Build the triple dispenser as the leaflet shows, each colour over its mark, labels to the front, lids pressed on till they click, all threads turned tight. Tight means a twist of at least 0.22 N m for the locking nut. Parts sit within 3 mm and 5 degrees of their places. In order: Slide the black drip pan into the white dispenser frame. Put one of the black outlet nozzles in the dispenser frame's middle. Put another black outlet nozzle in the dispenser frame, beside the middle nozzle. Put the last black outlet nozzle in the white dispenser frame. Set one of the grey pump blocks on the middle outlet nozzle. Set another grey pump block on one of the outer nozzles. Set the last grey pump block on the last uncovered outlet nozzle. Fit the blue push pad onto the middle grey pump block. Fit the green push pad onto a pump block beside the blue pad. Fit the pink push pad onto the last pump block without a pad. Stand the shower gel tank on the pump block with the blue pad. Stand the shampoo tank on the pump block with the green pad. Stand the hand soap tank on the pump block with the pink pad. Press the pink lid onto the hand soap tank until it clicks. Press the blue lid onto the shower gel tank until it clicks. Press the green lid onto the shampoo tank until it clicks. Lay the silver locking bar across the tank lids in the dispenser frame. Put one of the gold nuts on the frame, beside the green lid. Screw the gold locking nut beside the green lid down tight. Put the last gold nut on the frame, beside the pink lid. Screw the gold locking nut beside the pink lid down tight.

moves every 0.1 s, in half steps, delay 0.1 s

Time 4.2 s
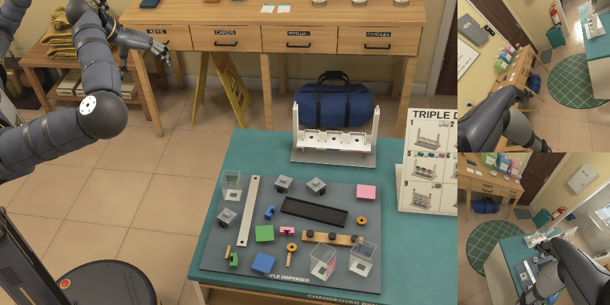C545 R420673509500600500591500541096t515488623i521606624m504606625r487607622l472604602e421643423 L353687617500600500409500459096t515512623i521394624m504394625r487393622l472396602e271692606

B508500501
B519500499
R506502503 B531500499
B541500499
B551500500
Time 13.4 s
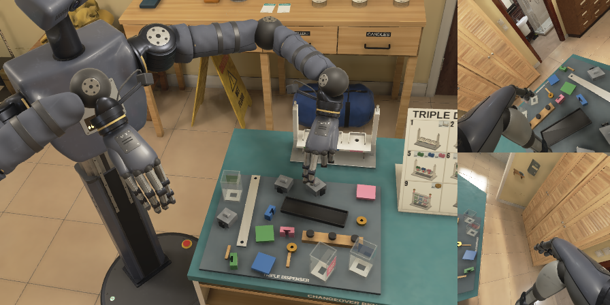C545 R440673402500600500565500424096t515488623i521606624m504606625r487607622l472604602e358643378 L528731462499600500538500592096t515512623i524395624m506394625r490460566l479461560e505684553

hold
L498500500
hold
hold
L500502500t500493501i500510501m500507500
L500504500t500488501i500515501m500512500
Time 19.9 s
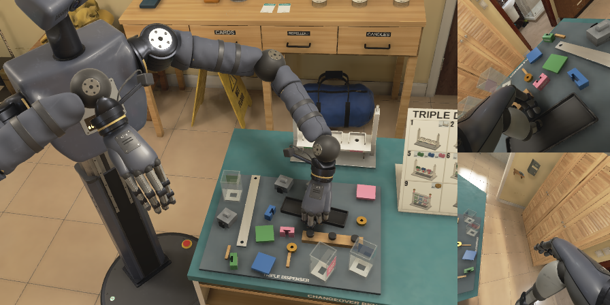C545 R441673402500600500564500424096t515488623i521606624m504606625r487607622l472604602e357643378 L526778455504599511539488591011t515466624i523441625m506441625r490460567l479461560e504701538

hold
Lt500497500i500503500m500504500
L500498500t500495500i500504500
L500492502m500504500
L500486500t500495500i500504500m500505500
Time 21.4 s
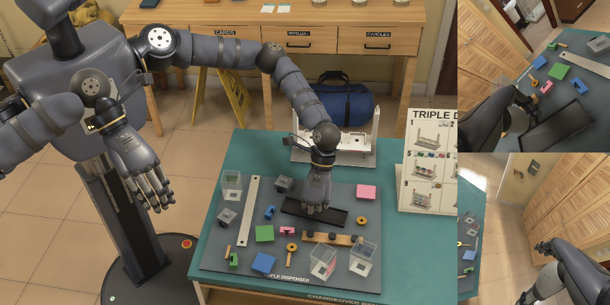C545 R440673402500600500564500424096t515488623i521606624m504606625r487607622l472604602e358643378 L526767455504599511539489591000t515456624i523448625m506449625r490460562l479460556e505697541

Lr499499498l500499498
Ll500499499
L500502500r500499500
Ll500500501
Lr500500501
hold
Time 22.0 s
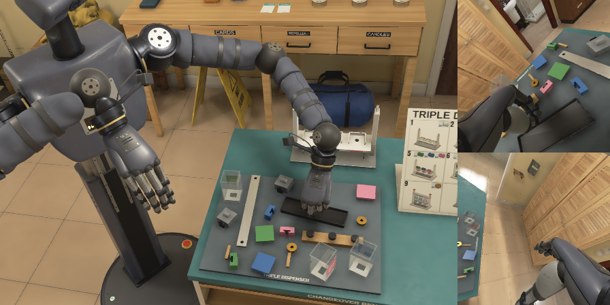C545 R440673402500600500564500424096t515488623i521606624m504606625r487607622l472604602e358643378 L526767455504599511539489591000t515457624i524448625m506449625r490459560l478459554e505697541

hold
L498504500t500497499i499501500m500501499r500500501
L498510500t500502500i500497500m500497500r500500502l501501502
L500516502t500507500i500494500m500493500l501501504
L500518502498498500500t500509500i500493500m500492500r500500502
L500516500r500500502l500501503
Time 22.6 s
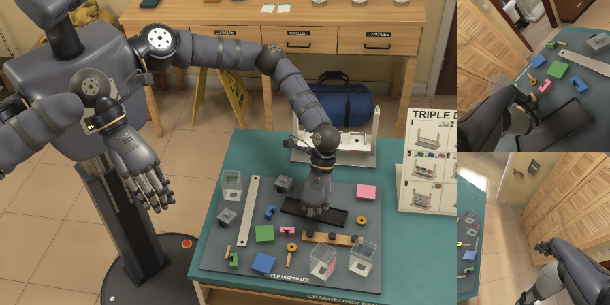C545 R440673402500600500564500424096t515488623i521606624m504606625r487607622l472604602e357643378 L526770456504599511539489592001t515460624i524444625m506444625r490459562l479461557e505698540

L500510500r500500502l500500502
Lr500500502l500500501
Lr500500502
L498500500
hold
hold
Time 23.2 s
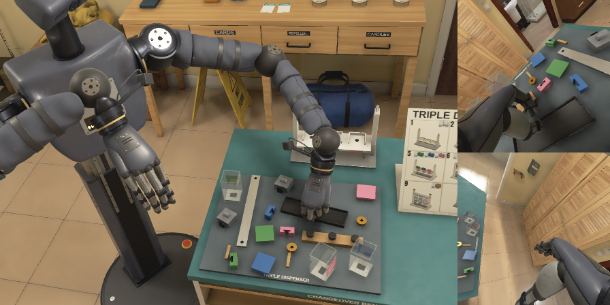C545 R440673402500600500564500424096t515488623i521606624m504606625r487607622l472604602e358643378 L525772455504599510538489592011t515466624i524440625m506440625r490459566l479461559e504699540

L500502500
L500504500
L500508498
L500510498502500498500
L500512500
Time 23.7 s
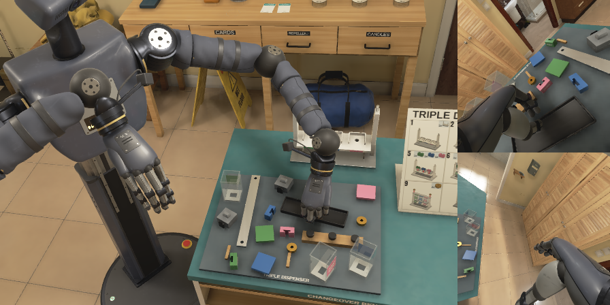C545 R440673402500600500564500424096t515488623i521606624m504606625r487607622l472604602e358643378 L525773455504599510538489592011t515466624i524440625m506440625r490459566l479461559e504699540

L500510500
L500512500
L500512500
L500512500
L500510500
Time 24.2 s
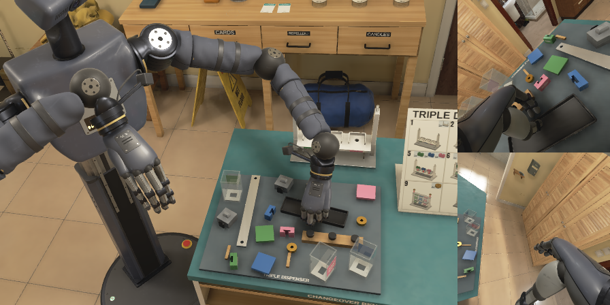C545 R440673402500600500564500424096t515488623i521606624m504606625r487607622l472604602e358643378 L526776455505599511538488592011t515466624i524440625m506440625r490459566l479461559e504701539

L498510500
L498510500
L500508500
L500500500
hold
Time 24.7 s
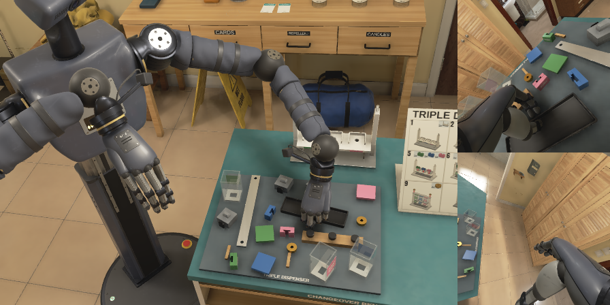C545 R440673402500600500564500424096t515488623i521606624m504606625r487607622l472604602e358643378 L525778455505599511538488592011t515466624i524440625m506440625r490459566l479461559e504702538

hold
hold
Lt499500500
hold
Lt499495500i500505500m500504500
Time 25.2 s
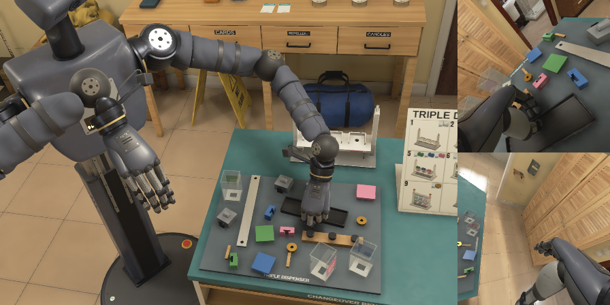C545 R440673402500600500564500424096t515488623i521606624m504606625r487607622l472604602e358643378 L525778455505599511538488592011t515466624i524440625m506440625r490459566l479461559e504702538

hold
Lt500495500i500505500m500505500
L500496500t500495500i500505500m500505500
L500488500t500495500i500505500m500505500
L500476500t500499500i500502500m500501500
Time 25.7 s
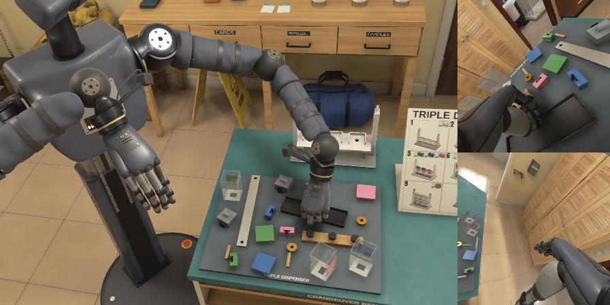C545 R440673402500600500564500424096t515488623i521606624m504606625r487607622l472604602e358643378 L525777455505599511538488592001t515462625i524446626m507446625r490459566l479461559e504702539

L500468500t501494498i499502499m500501499r500500499
L500464500t501489496i499503498m499503498r500500497l500500497
L500466500l501500497
L500474500t501488496i499506498m499506498r500500497
L500484500r500500497l501499498
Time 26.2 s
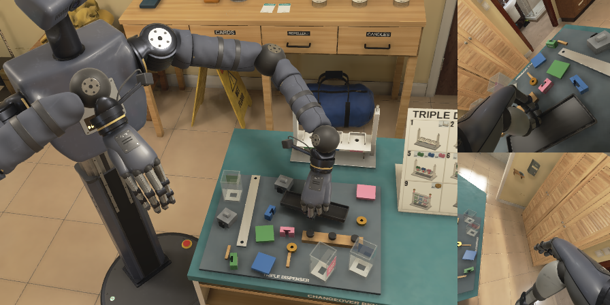C545 R440673402500600500564500424096t515488623i521606624m504606625r487607622l472604602e358643378 L526769455505599511538488592000t515461624i524446625m506446625r490459563l479461557e505698541

L500492500t501490497l501500498
Lr500500497l500500498
Lr500500497l500500498
hold
L500500502r500499497l500499498
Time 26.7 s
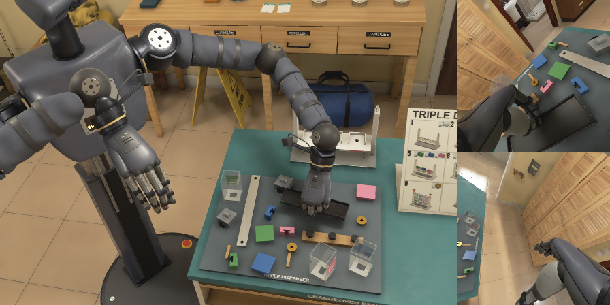C545 R440673402500600500564500424096t515488623i521606624m504606625r487607622l472604602e358643378 L526768455505599511538488592000t515461625i524447626m506447626r490460559l479460554e505698541

L501496510
L504492524
L506486544r499499499l500499499
L510480563500498500500
L517476585500496500500
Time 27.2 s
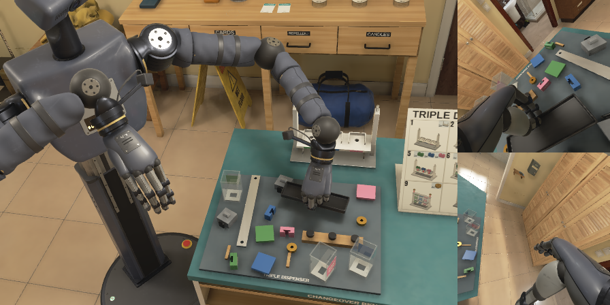C545 R440673402500600500564500424096t515488623i521606624m504606625r487607622l472604602e357643378 L527766462505599511538488592000t515461625i524447626m506447626r490458557l478459552e504696546

L526478596500494500500
L535490597502492500500
L540506591502490500500
L547524582502486500500
L550536570502484500500
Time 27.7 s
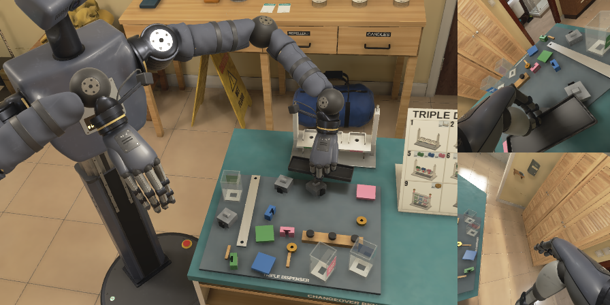C545 R440673402500600500565500424096t515488623i521606624m504606625r487607622l472604602e357643378 L535764487505599511531488594000t515461625i524447626m506447626r490458556l478459552e501687562

L545540552504486498500
L535536537502488498500
L522526522502492500500
L511514511e503498494
L504506504e500496498
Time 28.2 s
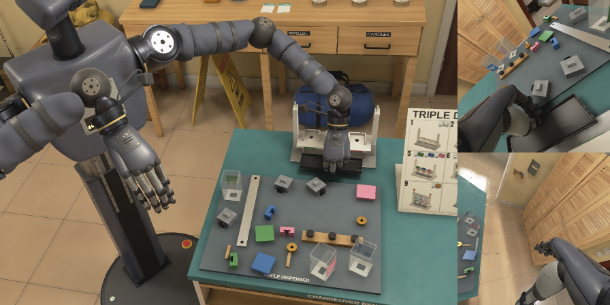C545 R440673402500600500564500424096t515488623i521606624m504606625r487607622l472604602e357643378 L545773498504599514520486597000t515461625i524447626m506447626r490458556l478459552e500689564

Le500496500
L498500500500500498500
hold
hold
L500500504
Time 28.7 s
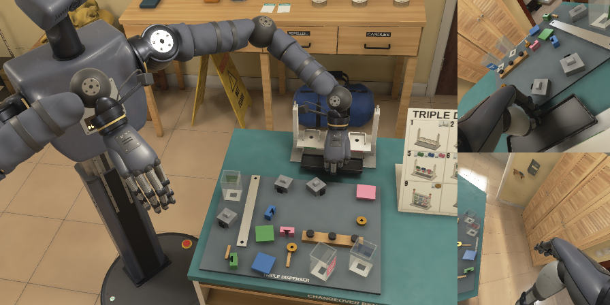C545 R440673402500600500564500424096t515488623i521606624m504606625r487607622l472604602e357643378 L545773498505599514520486597000t515461625i524447626m506447626r490458556l478459552e500688563

L501502510
L504504518500498498500
L504506524502498496500
L504506526
L504504524500500498500
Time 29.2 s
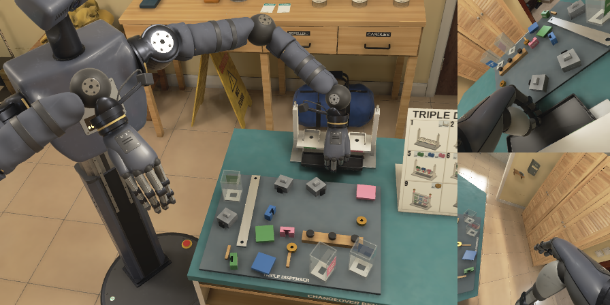C545 R440673402500600500564500424096t515488623i521606624m504606625r487607622l472604602e358643378 L546774502506599514519485597000t515461625i524447626m506447626r490458556l478459552e499687565

L504504520
L503506514
L501508506
L500508502
L500506500
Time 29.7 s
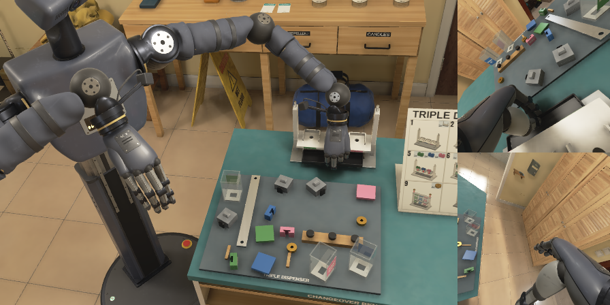C545 R440673402500600500564500424096t515488623i521606624m504606625r487607622l472604602e358643378 L547776506507599514519485597000t515461625i524447626m506447626r490458556l478459552e499687566

L500504500t501492498i499504499m500504498r500499499
Lt500497499i500501499m500501499r500499500
L498502500t500501500i500499500m500499500r500501500
L500498500504500502500t500502500i500498500m500498500r500501500
L500496500508500503500t500503500i500497500m500497500
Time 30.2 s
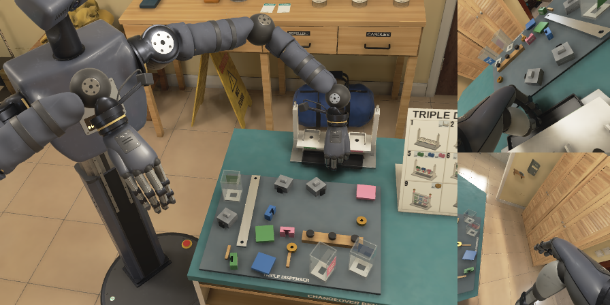C545 R440673402500600500564500424096t515488623i521606624m504606625r487607622l472604602e358643378 L547777506507599514519485597002t515462625i524446626m506446626r490458556l478459552e499687566

L500492498516502503500t500504500i500496500m500496500
L500492498526502500500t500511500i500488500m500489500r500501502l500501501
L498492496534500497500t500518500i500481500m500482500r500501506l501502506
L498494496540500493500t500523499i499481500m500477500r500501505
L500496496543500490500t500519500i500480500m500480500l500501503
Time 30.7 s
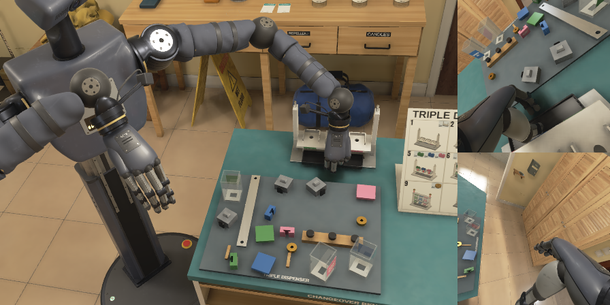C545 R440673402500600500564500424096t515488623i521606624m504606625r487607622l472604602e358643378 L547775507507593535519464591030t515476625i524431626m506431626r490460560l478460555e501688562

L502496498543500490500t501516499r500500502l500500502
L502496500543500490500t500516499r500500502l500500502
L500496502541500490500t500517499
L500492500538500493500t500520500r500500502
L498486498534500493500t499522500r500500502l501500501
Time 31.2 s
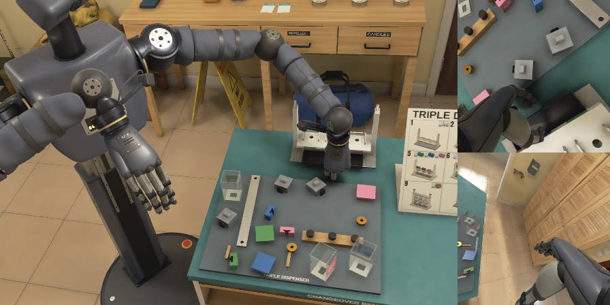C545 R441673402499600500564500424096t515488623i521606624m504606625r487607622l472604602e357643378 L548775507514573567515431571050t516481623i524416626m506415626r490460564l478461559e504692551

L495486494528500494500t499523499r500500502
L495488494522500494500t499522498
L499498506514500497500t499514499
L500500504t499494501
L502498504t500488502
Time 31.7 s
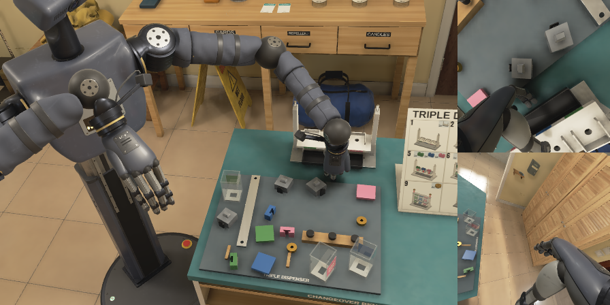C545 R440673402500600500564500424096t515488623i521606624m504606625r487607622l472604602e357643378 L547772507517559579511419557075t515504623i524415626m506415626r490460566l479461559e506694543

L500496502t500489501
hold
L498496498502500500500
hold
hold
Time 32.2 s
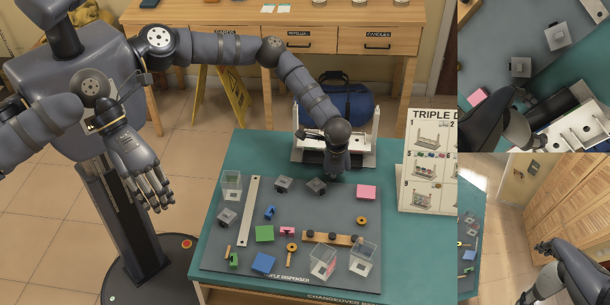C545 R440673402500600500565500424096t515488623i521606624m504606625r487607622l472604602e358643378 L547771507517558580512418557062t515492624i524415626m506415626r490460566l479461559e506694543

hold
L500500502
L500496504498502502500
L501494506
L503496510
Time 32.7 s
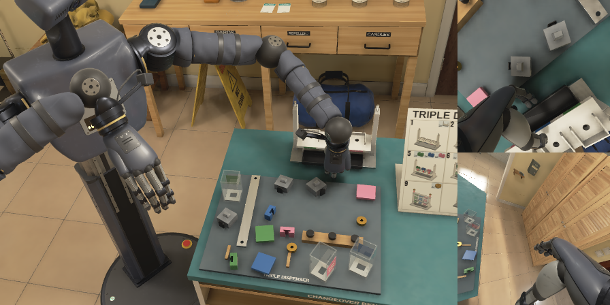C545 R440673402500600500564500424096t515488623i521606624m504606625r487607622l472604602e358643378 L548771508517559579513419557062t515492624i524415626m506415626r490460566l479461559e506693543

L505500512
L505500512
L503500512
L503500512
L501500512
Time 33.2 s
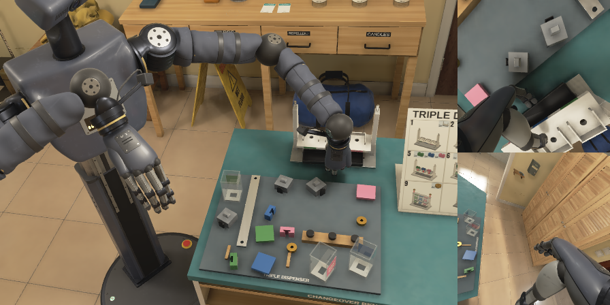C545 R440673402500600500564500424096t515488623i521606624m504606625r487607622l472604602e357643378 L549771511517559579513419557062t515492624i524415626m506415626r490460566l479461559e505693545

L501498512
L503498512
L503500512
L501500512
L501500510
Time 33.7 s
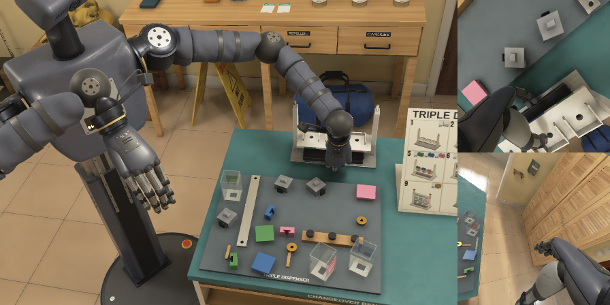C545 R440673402500600500564500424096t515488623i521606624m504606625r487607622l472604602e357643378 L549771514517559579513419557062t515492624i524415626m506415626r490460566l479461559e505692547

L503500510
L503500512
L501500512
L501500512
L501500512
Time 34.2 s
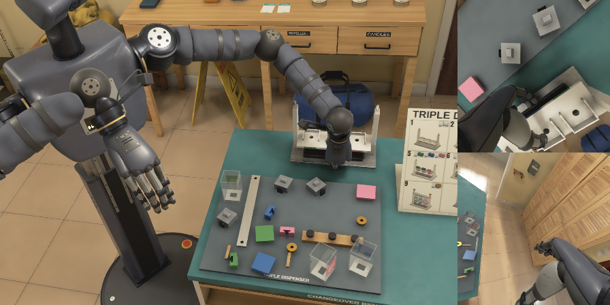C545 R440673402500600500564500424096t515488623i521606624m504606625r487607622l472604602e357643378 L550771517517559579513419557062t515492624i524415626m506415626r490460566l479461559e505691549

L503500512
L503500512
L503500512
L501500510
Lm500499499
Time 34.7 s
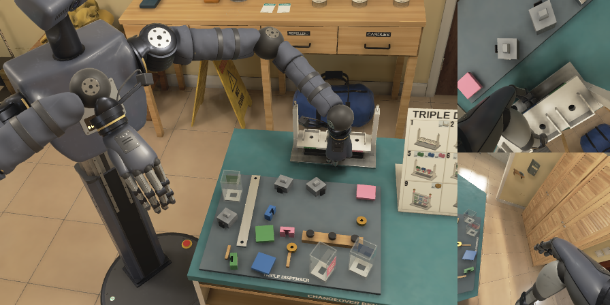C545 R440673402500600500564500424096t515488623i521606624m504606625r487607622l472604602e357643378 L551771520517559579513419557062t515492624i524415626m506415626r490460566l479461559e504691551

L500500502
hold
Lm501500500
L500500498
L497498492i499500499
L495492484498500500500
L492482475494500501500
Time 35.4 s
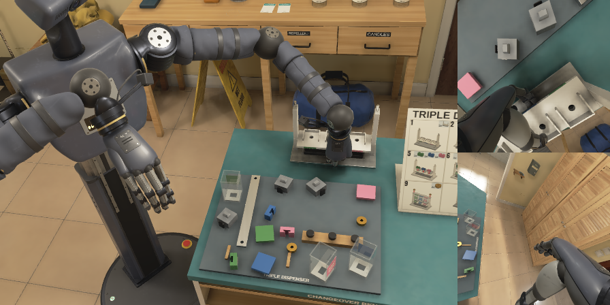C545 R440673402500600500564500424096t515488623i521606624m504606625r487607622l472604602e358643378 L551770519517559579513419557062t515492624i524415625m507415625r490460566l479461559e504691551

L491470469486500503500
L491458469478500504500i500500501
L494458474476500504500
L496468482480500504500m499500500
L497480490488500503500
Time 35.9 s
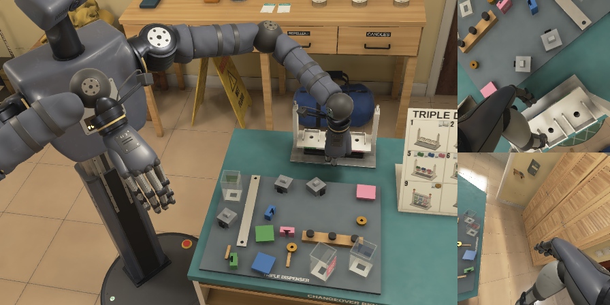C545 R440673402500600500565500424096t515488623i521606624m504606625r487607622l472604602e358643378 L548762512515571569515430569062t515492624i523414626m507415625r490460566l479461559e504687554

hold
hold
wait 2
Li500499500
Lt500504501i499495501m500511497
Lt500511500i496487500m499529483
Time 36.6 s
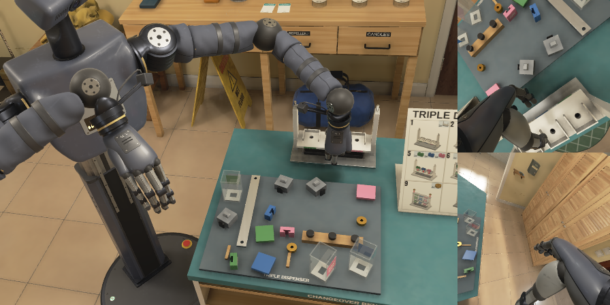C545 R440673402500600500564500424096t515488623i521606624m504606625r487607622l472604602e358643378 L548760511515573566516432572062t515492624i523414626m506415625r490460566l479461559e504686556

Lt500517499i494483498m499538465
Lt501516498i494486497m500528458
Lt500511498i495492498m501514470
hold
Lm501502493
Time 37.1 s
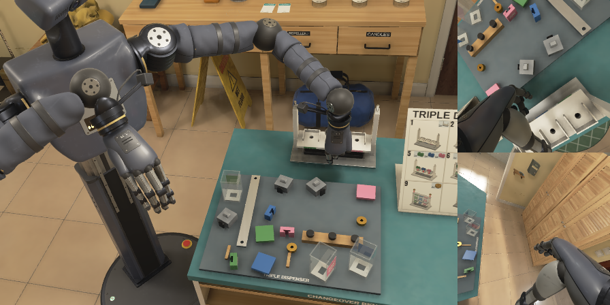C545 R440673402500600500564500424096t515488623i521606624m504606625r487607622l472604602e357643378 L548760511515573566516432572071t515511623i516395624m505455582r490460566l479461559e504686556

Lm500500495
L500498496498498500500t500487502i500507502
L495496490496496500500t500483502i500511502
L490494481494490501500t500484501i500511501
L483490467490482503500t500489500i500512500
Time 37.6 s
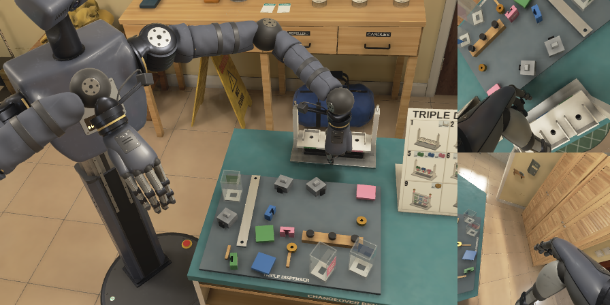C545 R440673402500600500564500424096t515488623i521606624m504606625r487607622l472604602e358643378 L548760510514574565515433573059t515503625i515401625m506456574r490460566l479461559e504686556

L476488450484474503500t500490500i500510500e503494494
L468488434478466502500t500486500i500512500
L465490423476460498500t500488500i500511500
L463492417474458496500t500490500i500511500
L462492411472456496500t500502500i500501500
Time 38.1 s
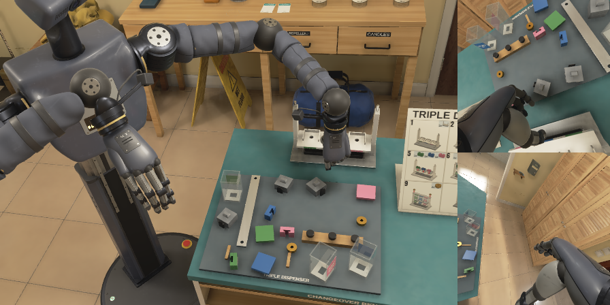C545 R440673402500600500565500424096t515488623i521606624m504606625r487607622l472604602e358643378 L540758495497584554495446584031t515483625i515419626m506456574r490460566l479461559e504686555

L464494409471454494500t500497499i500505499m500500499r500500499l500500499
L466498407471454490500t500498500i500505500m501500500r500500501l500500501
L466502407473454488500t500496499i500506499r500499500l500500499
L468506408475454486500t500499500i500501500m500500501r500500501l500500501
L470510408475456484500t500498500i500502500
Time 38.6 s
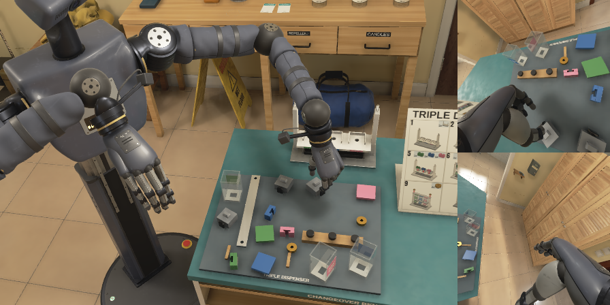C545 R440673402500600500564500424096t515488623i521606624m504606625r487607622l472604602e358643378 L530757469486595527456469584022t515479624i515427625m507456574r490460566l479461560e504689552

L474516412477458484500t501494499i501506499m500500498r500500499l500500499e504530455
L477524418481460484500t500499500i500500501m500501500r500501500l501500500
L482526427484464483500t500501500i499500500m500500501r500501500
L485526443489470487500i499498501m500500501r500500501l500500501
L493520460491478489500
